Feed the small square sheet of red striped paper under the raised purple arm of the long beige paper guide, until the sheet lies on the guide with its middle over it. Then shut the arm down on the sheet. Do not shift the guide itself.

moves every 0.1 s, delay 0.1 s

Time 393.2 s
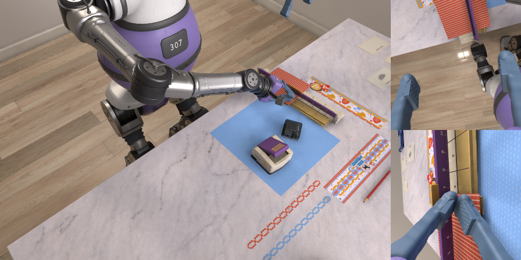C552 R587701448583553520449585488000e474643406 L583640486500600500425500434100e578577565

R500500499
hold
R501500501
R505500506
R510500510
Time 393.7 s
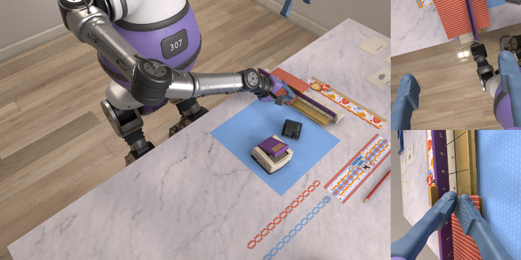C552 R587701448583553519448585488000e474644406 L583640486500600500425500434100e578577565

R513500513
R513499512
R514499512
R515498512
R515498512
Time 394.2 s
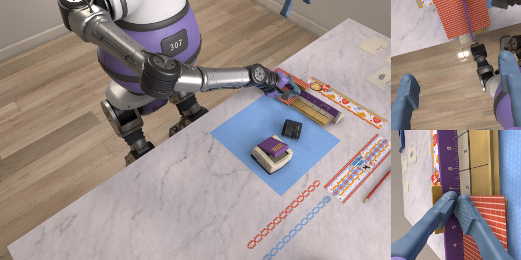C552 R594701454583553519448585488000e480643412 L583640486500600500425500434100e578577565

R515498512
R514500511
R513502510
R509508507
R505512504
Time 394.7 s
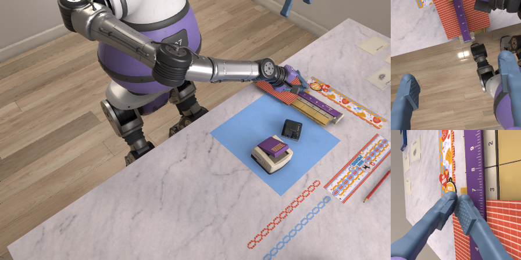C552 R602701460583553519448585488000e487642422 L583640486500600500425500434100e578577565

R502514501
R500516499
R500515499
hold
hold
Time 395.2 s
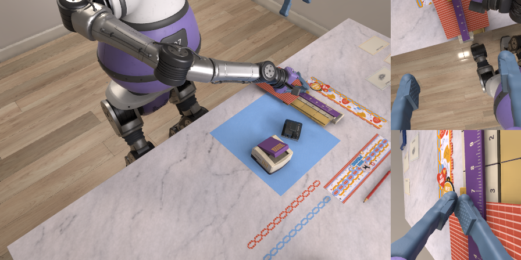C552 R603704461584551519450586488000e488646425 L582639486500600500425500434100e578577565

hold
R500501499500500502510
R499487499500500502521e502480496
R496471498
R490463497500500500540
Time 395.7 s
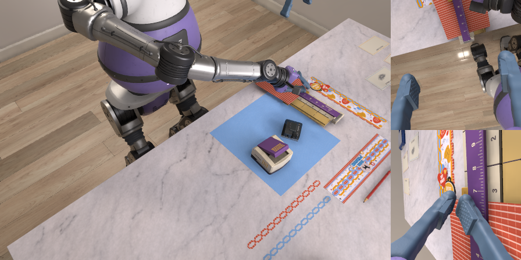C552 R604702461583553519448585488013e488642424 L583640486500600500425500434100e578578565

R480464495500500500539
R472467493500500500540
R467468492500500500540
R468471493500500500526
R480482496
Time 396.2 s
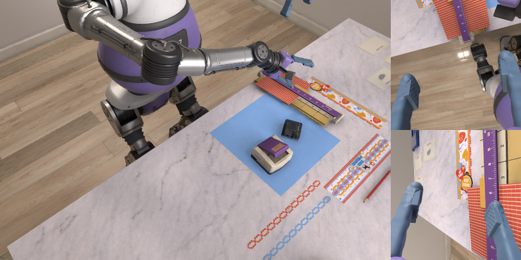C552 R592683458583553519448585488092e479631410 L583640486500600500425500434100e578577565

hold
hold
hold
R499500500
hold
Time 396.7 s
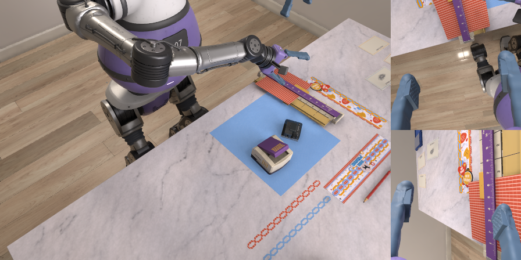C552 R587678457583553519448585488100e475628406 L583640486500600500425500434100e578577565

hold
hold
hold
hold
hold
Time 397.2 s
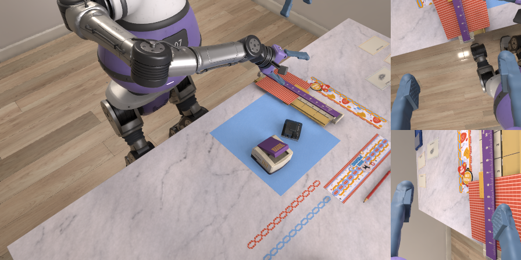C552 R586678457583553519448585488100e475628405 L583640486500600500425500434100e578577565

hold
hold
hold
hold
hold
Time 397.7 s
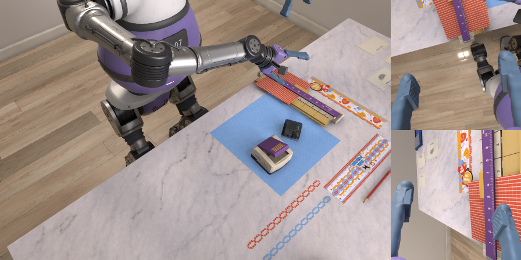C552 R586678457583553519448585488100e475628405 L583640486500600500425500434100e578577565

done
